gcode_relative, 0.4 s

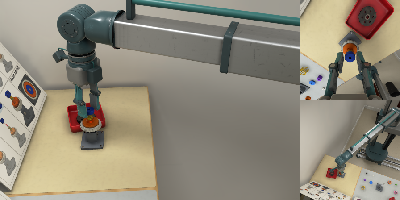R 856 -359 110, 0 0 -100, -65 -76 0, 32. Camera 733 430 634, -4 -84 -54, -100 5 -1

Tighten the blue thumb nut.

G91 G1 X0.0 Y0.0 Z0.0 A0.0 B0.0 C0.0 S0.0
